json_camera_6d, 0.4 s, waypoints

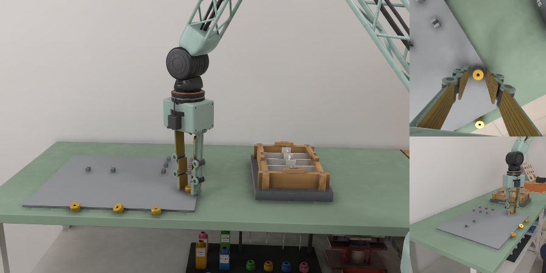R -44 131 1276, 0 96 29, 72 20 -66, 42. Base. Camera 530, 0 -96 -29
{"arm": {"position": [-0.044, 0.131, 1.276], "rotation": [0.691, -0.210, 0.691, 0.722, 0.200, -0.662], "gripper": 0.042}, "base": [0.000, 0.000, 0.000]}

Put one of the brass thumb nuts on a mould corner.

{"arm": {"position": [-0.044, 0.131, 1.276], "rotation": [0.691, -0.210, 0.691, 0.722, 0.201, -0.661], "gripper": 0.002}, "base": [0.000, 0.000, 0.000]}
